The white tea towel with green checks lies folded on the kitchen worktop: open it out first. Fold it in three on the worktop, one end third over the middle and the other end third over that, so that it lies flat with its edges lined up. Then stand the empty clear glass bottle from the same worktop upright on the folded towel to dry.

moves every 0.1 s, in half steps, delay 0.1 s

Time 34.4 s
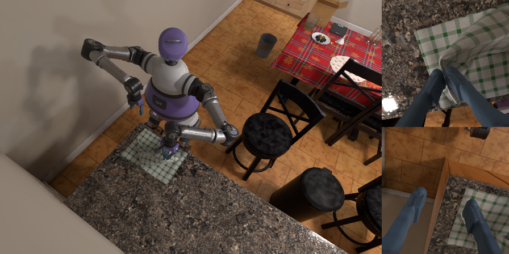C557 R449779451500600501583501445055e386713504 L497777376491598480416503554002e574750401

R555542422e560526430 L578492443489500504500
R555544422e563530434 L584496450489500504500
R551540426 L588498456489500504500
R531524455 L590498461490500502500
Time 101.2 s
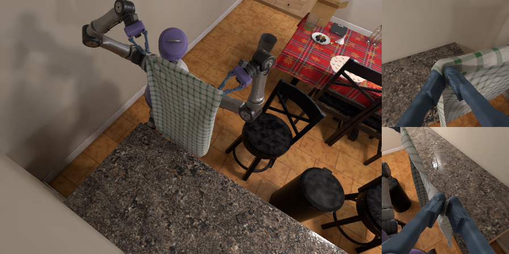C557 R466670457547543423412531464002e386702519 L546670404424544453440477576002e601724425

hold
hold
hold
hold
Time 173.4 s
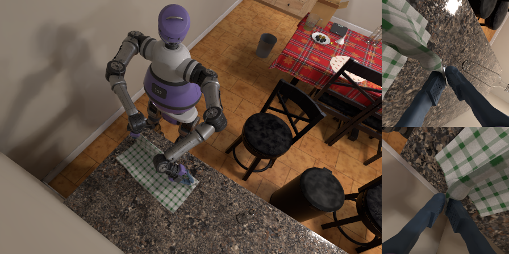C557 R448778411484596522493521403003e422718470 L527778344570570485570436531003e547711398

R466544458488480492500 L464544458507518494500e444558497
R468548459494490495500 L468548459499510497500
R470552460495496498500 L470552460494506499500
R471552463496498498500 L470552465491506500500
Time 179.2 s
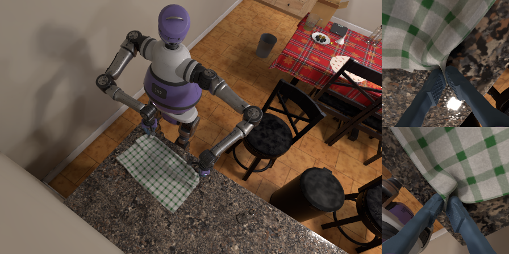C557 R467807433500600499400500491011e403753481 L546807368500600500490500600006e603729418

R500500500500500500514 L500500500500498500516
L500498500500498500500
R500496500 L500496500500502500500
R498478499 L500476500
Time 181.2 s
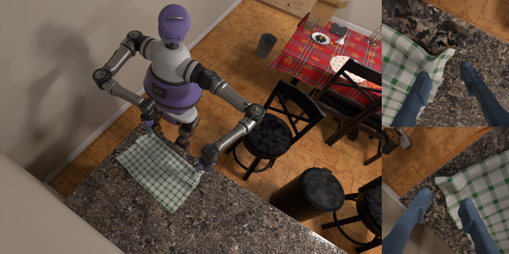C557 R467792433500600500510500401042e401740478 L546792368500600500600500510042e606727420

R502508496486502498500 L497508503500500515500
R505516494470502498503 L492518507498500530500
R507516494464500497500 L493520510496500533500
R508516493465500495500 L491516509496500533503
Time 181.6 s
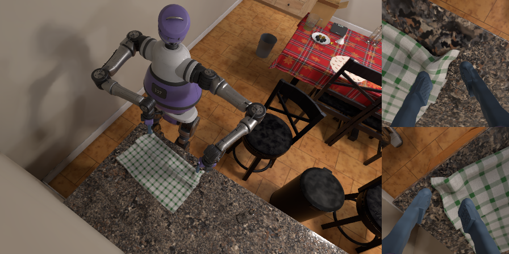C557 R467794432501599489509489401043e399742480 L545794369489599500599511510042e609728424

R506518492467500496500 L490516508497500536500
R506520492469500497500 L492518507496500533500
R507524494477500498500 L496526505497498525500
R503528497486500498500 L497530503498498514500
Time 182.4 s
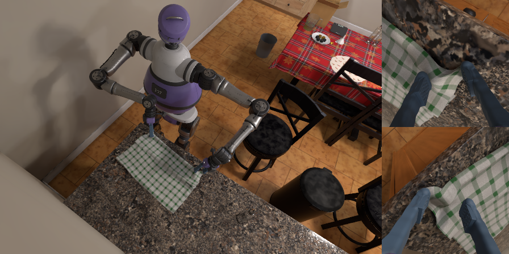C557 R469804430505591458508458410045e394748485 L543804371458591496590542509045e615729432

R484500506 L520502500
R484500506 L520502500
R484500506 L520502500
R487500505 L520502500
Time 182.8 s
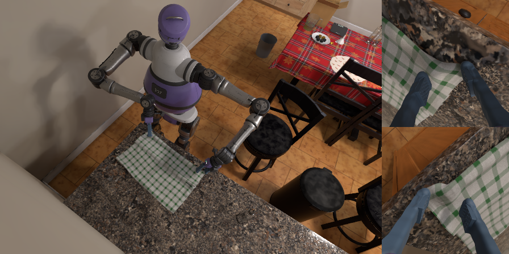C557 R466804431505591458508458410045e391748487 L546804371458590496590543509045e616729434

R492502503
hold
R500500500
hold
hold
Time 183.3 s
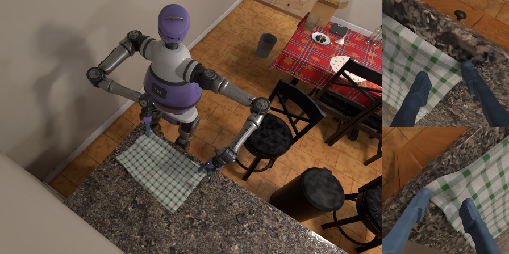C557 R464804432505591458508458410045e389748488 L549804371458591496590543509045e617729435

R500498500513500501500 L503500499502500486500
R501496503527498503493 L504498500504500471494
R505498504533498504500 L504498500504500467500
R508502506533498504487 L508502501502500466487
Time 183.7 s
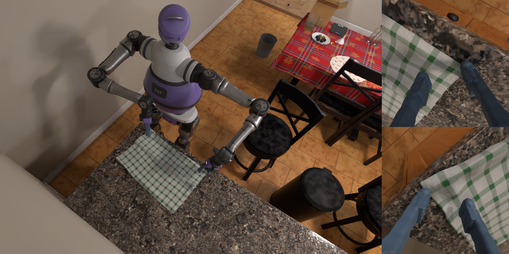C557 R464804433503595470510470405038e391746486 L549804371471596498595529510039e616729432

R510506507533498504500 L508504501502500466500
R510508507531498503497 L509508500503500469497
R508508506525500503500 L507510499503500475500
R505510504517500501500 L506512501501500483500
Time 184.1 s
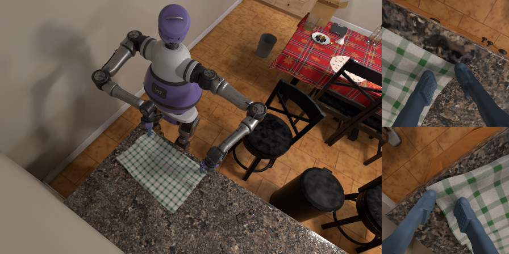C557 R467805434501600496511496401028e400745480 L551805371496600500599504510028e610729425

R504514502 L504514502501500492500
R501516498502500501486 L499514502501500498486e493496490
R501510494 L491510500500502500500e493496490
R501502487500502500493 L487504499500502500493e492498490
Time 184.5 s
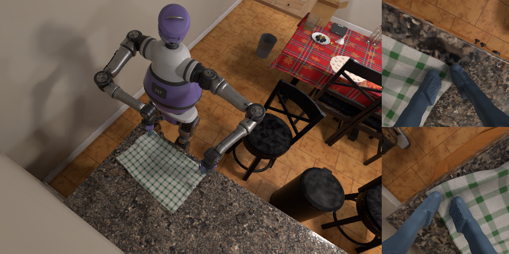C557 R467808434500600500511500401014e401746480 L551808371500600500599500510014e608729423

R501502483500502500493 L485504500500500500493e492500488
R501500483 L484502497e491500491
R500500491500500500495 L489502500500500500495e496500494
Le499498497
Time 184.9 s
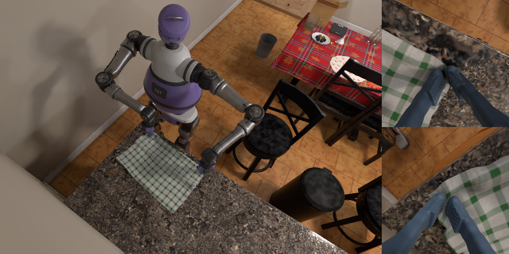C557 R467808431500600500511500401002e403747478 L548808371500600500600500510000e606729421

hold
R500498500 L500498500
R500486500498498499500 L500486500
R500474500 L500474500
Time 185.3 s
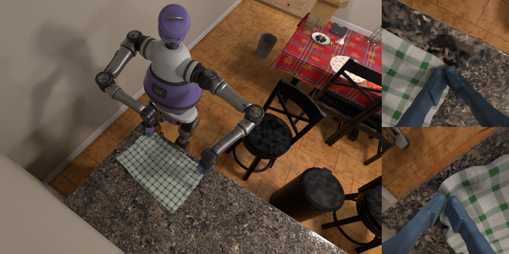C557 R467807431500600500511500401002e403747478 L548808371500600500600500510000e606728421

R500468500500500500500 L500468500
R500470500 L500470500
R500482500 L501482498
hold
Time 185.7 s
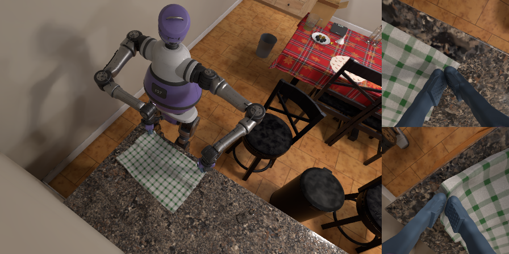C557 R467801431501600499511499401002e402743478 L548801371500600500600500510000e607728422

hold
hold
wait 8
L497504501500498500513
L497506503500498500526
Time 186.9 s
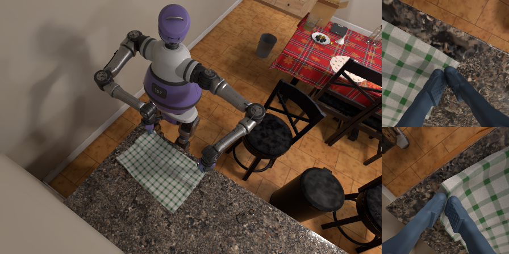C557 R467801431501600500511500401002e402743478 L548801371500600500600500510000e607728422

L497506503
L498506504500498500530
L498506504
L498508504
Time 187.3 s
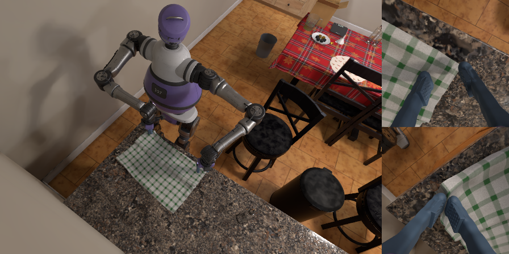C557 R467801431501600500511500401002e402743478 L548803372500600500599500512039e607728422

L497516503
L497522501
L500522500
L500518500500500500487
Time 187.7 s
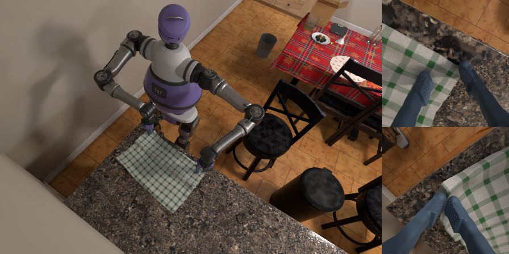C557 R467801431501600500511500401002e402743478 L547806372500600500599500511039e606728421

L494510499
L487508499502500501490
L486506498502500501490
L486506498500500500490
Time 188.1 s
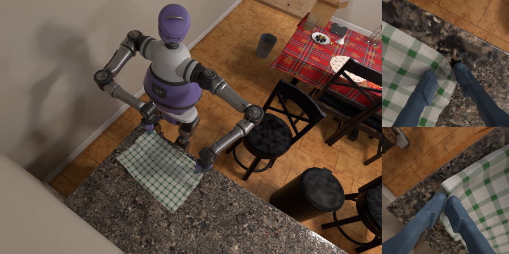C557 R467801431501600500511499401002e402743478 L545807372500600500599500511028e604728419

L485506500500500500490
L485504500500502500492
L491504500502500501492
L496504500502498501491
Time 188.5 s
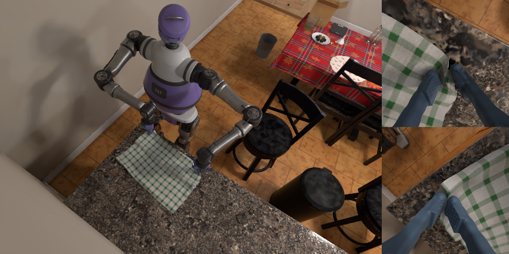C557 R467801431501600500511500401002e402743478 L542808372500600500599500511008e603729418

L500504500500500500500
L500500500500502500495
L500490500
L500476500
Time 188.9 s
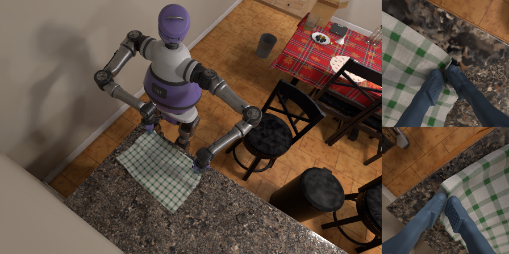C557 R467801431501600500511500401002e402743478 L542808372500600501599500511007e603729418

L500468500
L500468500500498500500
L500482500
hold
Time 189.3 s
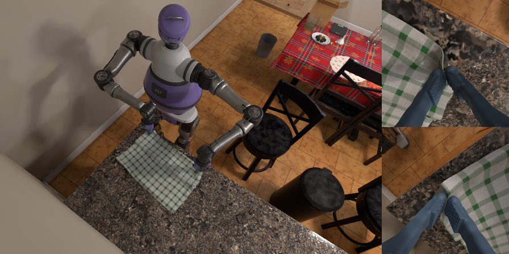C557 R467801431501600500511500401002e402743478 L542801372500600501599500512002e604728419

hold
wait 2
R500480500496512494500 L502480496505488504500
R498460499492526488500 L501458492507474508500
R496452500491532485500 L501450492509468509500
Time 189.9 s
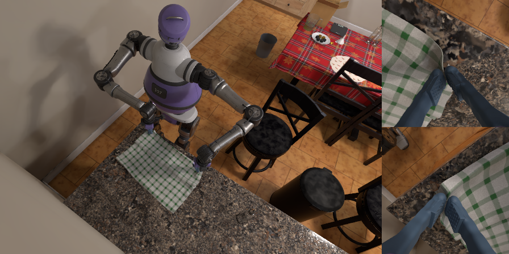C557 R467799431502600498508498400002e401743479 L542800371499600502599501516002e604728419

R496454500493532486500 L501454492511468509500
R495456496494530484500 L500458489511470509500
R494460493494530484500 L497460488510470507500
R493464492498532486500 L492462488512470503500
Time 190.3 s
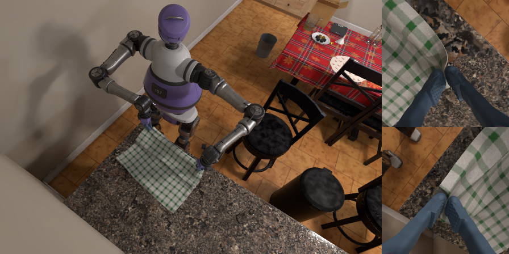C557 R467789430513599491483493402002e395741482 L542789369490599508592506539002e605727420

R491466491500532485500 L490466487512470503500e485488489
R488468488500532485500 L491468485512470503500e487486490
R488470488500530485500 L491468485512470503500
R488468488500530485500 L491470485513470501500
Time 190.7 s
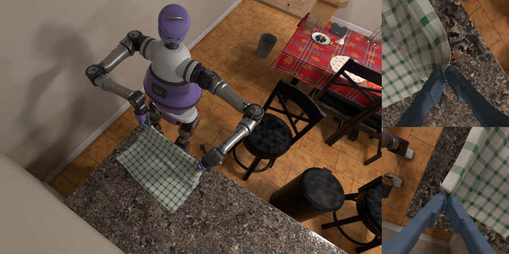C557 R464781428521597485459495409000e390741485 L541781366485598514580504559002e603724418

R488468488498532484500 L489470484512470503500
R489470486498532484500 L489470484512470503500
R489470486501530483500 L489468484512468503500
R488470488500530485500 L487468485513470501500
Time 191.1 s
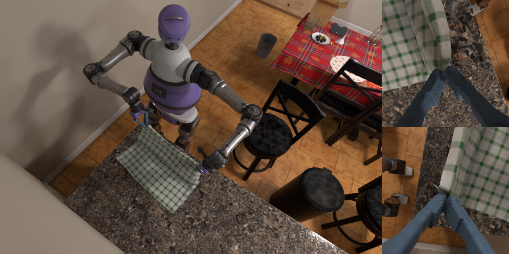C557 R462774426528594479438501422000e387741488 L539774363479596519564499577002e600723415

R488470488499530487500 L489472486510472502500
R494482493500518491500 L493482490506482501500
R499494497 L499494497
hold
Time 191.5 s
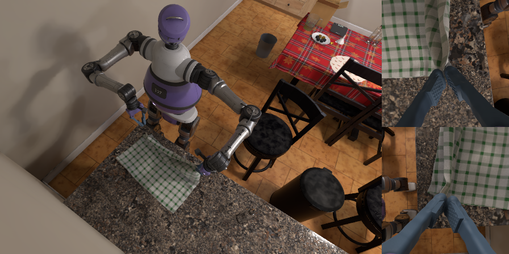C557 R460768423533591473424508435000e384741490 L536769360474594522548493587002e597722413

R500500500500500500500
hold
hold
hold
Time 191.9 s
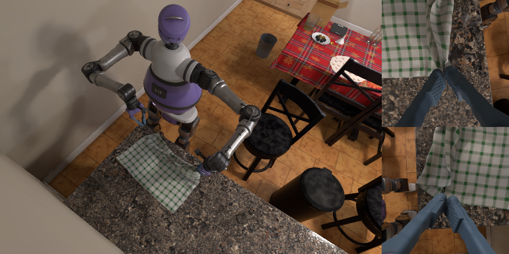C557 R460768423533590473424508435000e384741490 L536769360474594522548493587002e597722413

hold
hold
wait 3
R502516495508510501510
R505530489515522505518
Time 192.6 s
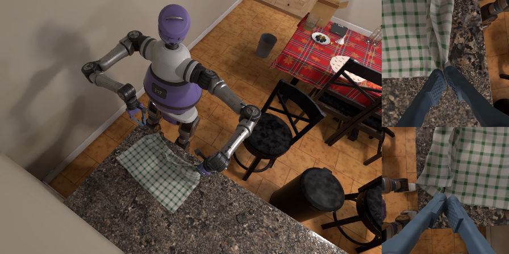C557 R460768423533590473424508435000e384741490 L536769360474594522548493587002e597722413

R508536486517524506500
R508534486518524504520
R508534488518526504500
R508534488519526506509
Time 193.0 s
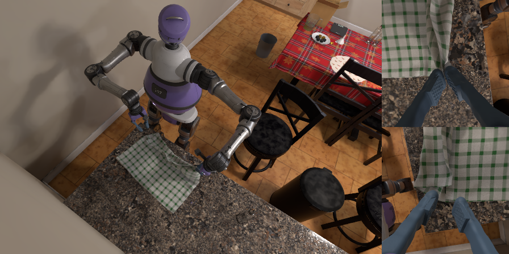C557 R461775420526594480414513450027e390741485 L536769360474594522548493587002e597722413

R508534488519524506500
R508534486518524504509
R508534488518524504500
R509534489517524506510
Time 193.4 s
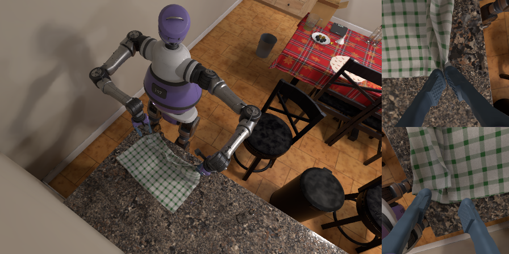C557 R463783418519598490406515470046e397742480 L537769360474594522548493587002e597722413

R509534489517524506500
R508532488515522505500
R503518493510514502500
hold
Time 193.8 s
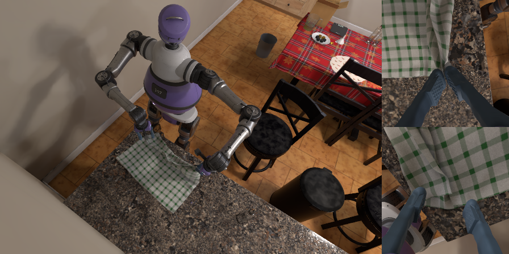C557 R465791415514599501401514491056e406743476 L536769360474594522548493587002e597722413

R500500500
hold
hold
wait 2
R497500501486492496500e479514513
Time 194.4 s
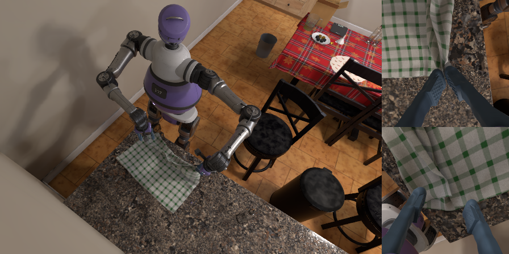C557 R465791415514599501401514492056e406743476 L536769360474594522548493587002e597722413

R497502503475484493497
R496502505470482493500
R497502503470482493495
R497502503471480491500
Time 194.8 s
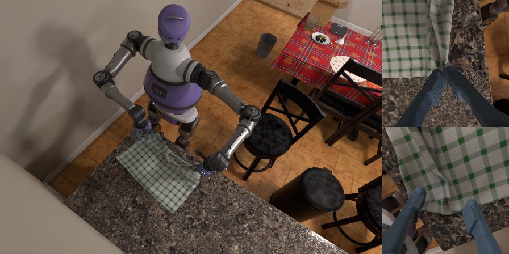C557 R464792415518597487403516480055e399746480 L536769360474594522548493587002e597722413

R496502505471480491500
R496502505471482491500
R496502505473482492500
R497502503473482492500
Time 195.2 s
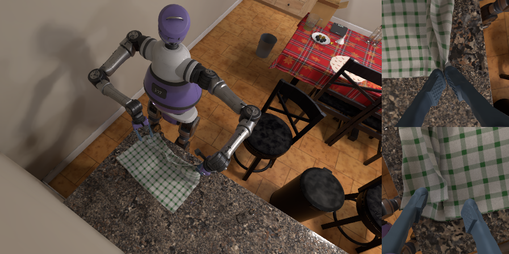C557 R463792416529590467409515461051e388752490 L536769360474594522548493587002e597722413

R498500504471482491496
R498500504471482491500
R498502504470482493496
R499502502470480493500
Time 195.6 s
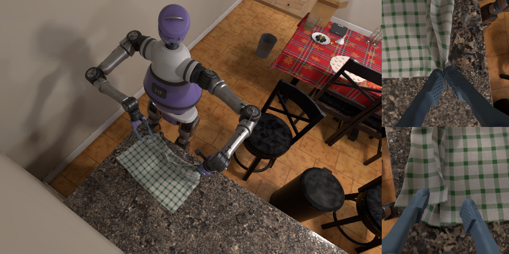C557 R463792417538581455416511448047e383756496 L536769360474594522548493587002e597722413

R500504500471480491500
R501510498475484493500
R505518498480488495500
R514532489
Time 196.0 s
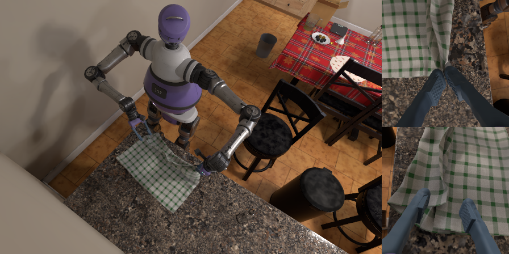C557 R463793417549567445424502435045e379762504 L536769360474594522548493587002e597722413

R521544479496498498500
R523540473
R521530477500500500485
R513514486503502499500
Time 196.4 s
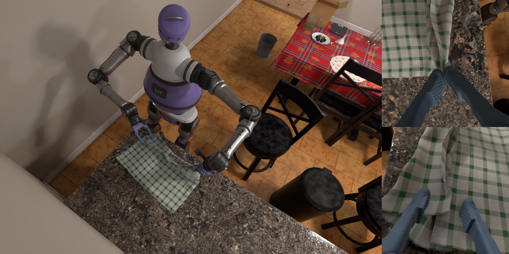C557 R467801413552564443426500432045e383767503 L536769360474594522548493587002e597722413

R504504495503502499470
R500500500500500500500
R499500502498500499477
R500500500500500500500
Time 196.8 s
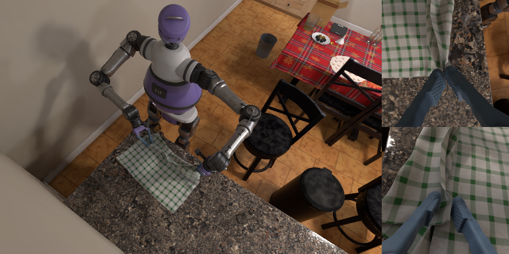C557 R468803411552564444426500433015e386768502 L536769360474594522548493587002e597722413

R500500500
hold
hold
hold
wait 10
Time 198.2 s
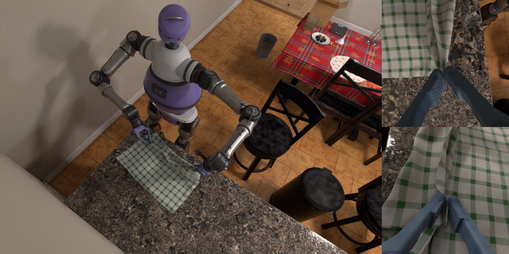C557 R468803412552564443426500433002e386768502 L536769360474594522548493587002e597722413

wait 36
R490474507503500497500 L497502497500496500500
R484448512508502493500 L494502493503494499500
R480438515510502492500 L493502492503494499500
R478440514511502490500 L492504490501494498500
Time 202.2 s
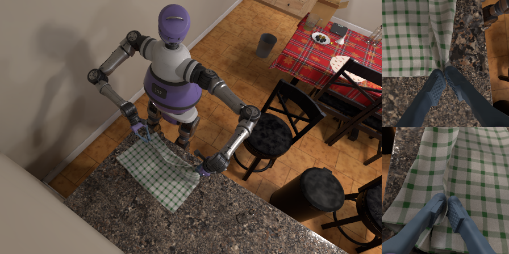C557 R466796413553564445425506434002e383765502 L536769359474594522546492589002e596722413

R476440509511502490500 L489508486501492498500
R472444503511504490500 L486510483503490499500
R468448492514504489500 L478512475503490497500
R462454481515504485500 L474516466502490496500e459490475
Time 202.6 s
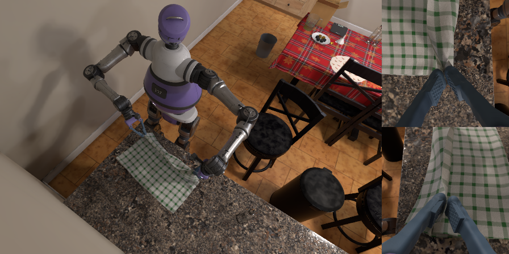C557 R460783415557565449425517437002e378759504 L533771356473594522540490591002e593721411

R458460470515504485500 L469520462502490496500
R461470469515504487500 L469518462501490498500
R476482480510502493500 L480514476
L494504493500498500500
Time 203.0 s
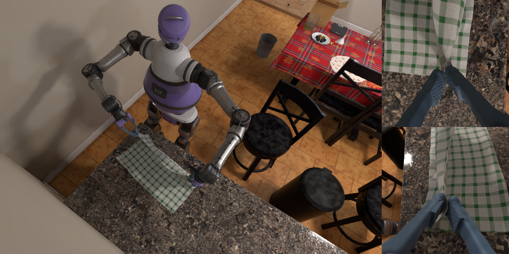C557 R451775409563564456426532441002e378755502 L526775347474594522533487593002e582721404

L500500500
hold
hold
R500500500
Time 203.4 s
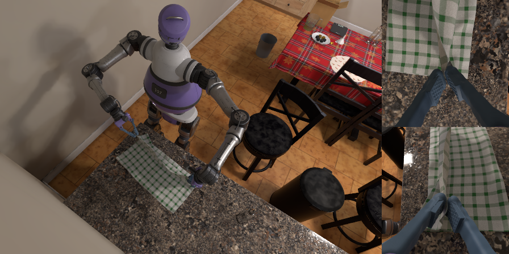C557 R451775409562564455425532442002e378755502 L526775347474594522533488594002e582721404

hold
L502498501
hold
hold
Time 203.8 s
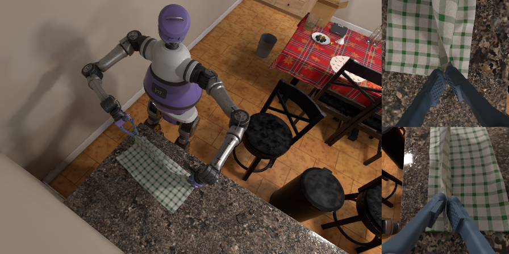C557 R452775409562564456425532442002e378755502 L526775347474594522533488594002e582721404

hold
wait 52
R482516481512506492500 L485516480498494495500
R463530461522512486500 L468530459494488489500
R455538454524514485500 L461538450493486486500
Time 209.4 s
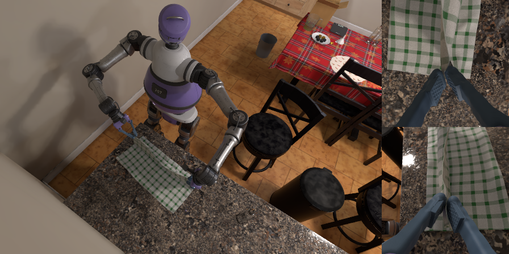C557 R449777406564565458425538446002e379755501 L524777345475595520530488595002e580721403

R458538457525514487500 L462538452493486486500
R463538461524514486500 L467538457492486488500
R464540462524514486500 L470542460492486488500
R467546466523512488500 L472546464492486488500
